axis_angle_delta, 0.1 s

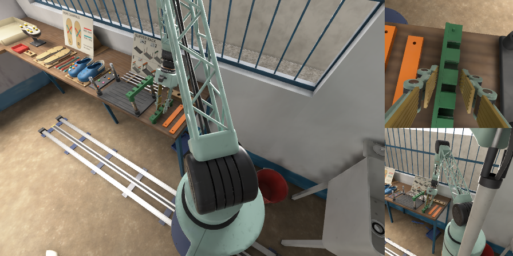R 559 -385 48, 1 47 -88, 100 -3 -1, 43. Base. Camera 17 147 843, 29 -50 -81, -86 -50 0

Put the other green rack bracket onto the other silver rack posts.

position: 0.0 0.0 0.1; rotation: -0.88 -0.48 0.02 0.3; gripper: 0.3
base: 0.0 0.0 0.0
